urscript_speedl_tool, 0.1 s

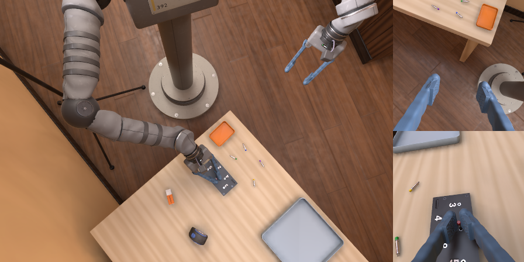R 82 1011 -40, 55 61 -57, -72 0 -69, 5. L 354 807 326, -25 91 -34, -81 0 59, 60. Camera 1053, 0 99 15, 100 0 0

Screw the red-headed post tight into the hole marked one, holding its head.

speedl(in_tool([0.002, 0.000, 0.001, -1.03, -0.01, 0.80]), a=5) # right
rq_move(255) # right
speedl(in_tool([0.001, 0.000, 0.000, 0.00, 0.00, 0.00]), a=5) # left
rq_move(132) # left
